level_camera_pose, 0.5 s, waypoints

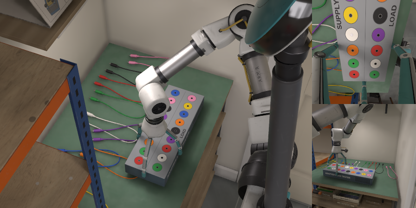R -17 1431 882, -2 100 -4, 61 -2 -79, 167, tips 0 -90 200, 76 49 200, -77 45 201. Base. Camera 1486, -1 79 61, 100 1 0
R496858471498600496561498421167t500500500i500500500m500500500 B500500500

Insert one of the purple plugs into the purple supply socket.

R501855469498600493566496425151t500545506i441461504m558465502
